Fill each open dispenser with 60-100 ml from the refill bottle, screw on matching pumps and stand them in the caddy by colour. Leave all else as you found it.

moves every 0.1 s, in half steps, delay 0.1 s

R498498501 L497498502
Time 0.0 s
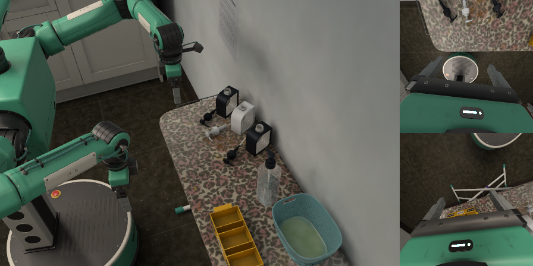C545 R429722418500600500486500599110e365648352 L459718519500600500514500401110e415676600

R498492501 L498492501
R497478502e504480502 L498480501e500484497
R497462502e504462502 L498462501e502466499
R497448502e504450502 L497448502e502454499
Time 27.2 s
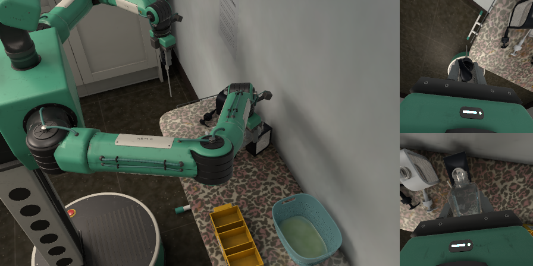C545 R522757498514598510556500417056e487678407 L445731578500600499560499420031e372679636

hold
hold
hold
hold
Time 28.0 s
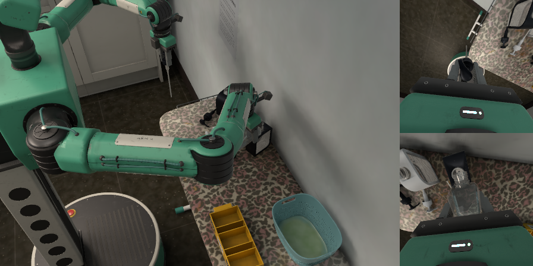C545 R522758498514598510556500417056e487678407 L445731578500600499560499420031e373679636

hold
hold
hold
hold
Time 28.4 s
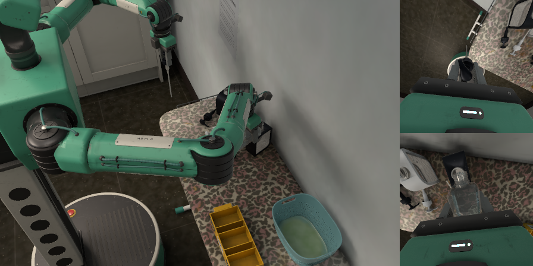C545 R522758497514598510556500417056e487678407 L445731578500600499560499420031e373679636

hold
hold
hold
hold
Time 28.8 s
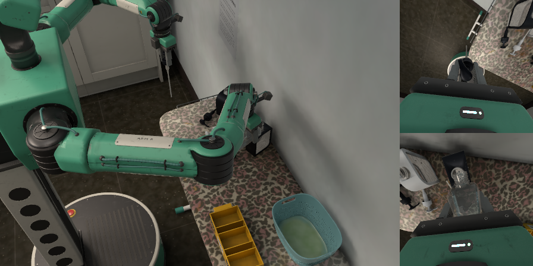C545 R522758497514598510556500417056e487678407 L445731578500600499560499420031e373679636

hold
hold
hold
hold
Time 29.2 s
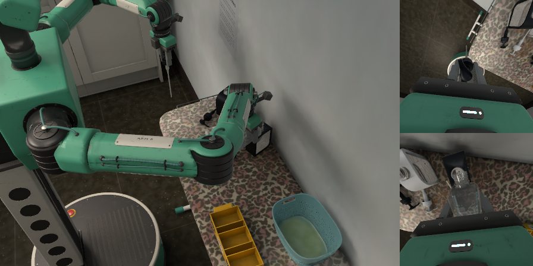C545 R522758497514598510556500417056e487678407 L445731578500600499560499420031e373679636

hold
hold
hold
hold
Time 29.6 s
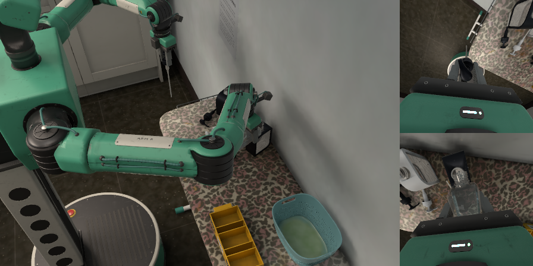C545 R522758497514598510556500417056e487678407 L445731578500600499560499420031e373679636

hold
hold
hold
hold
